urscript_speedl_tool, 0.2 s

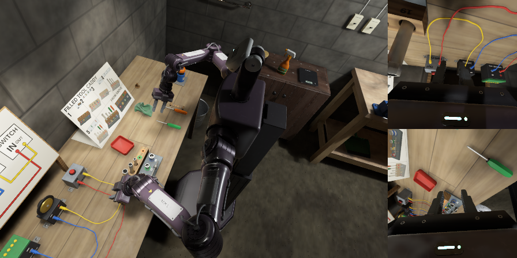R -89 928 819, -26 89 -38, 91 36 22, 37. L -236 962 338, -64 76 8, -13 -1 -99, 27. Base. Camera 1100, 10 79 60, 99 -13 0

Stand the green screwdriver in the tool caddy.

speedl(in_tool([0.164, 0.114, 0.006, -0.01, 0.18, -0.41]), a=5) # right
rq_move(169) # right
speedl(in_tool([0.000, 0.000, 0.000, 0.00, 0.00, 0.00]), a=5) # left
rq_move(193) # left
set_base([0.000, 0.000, 0.00])
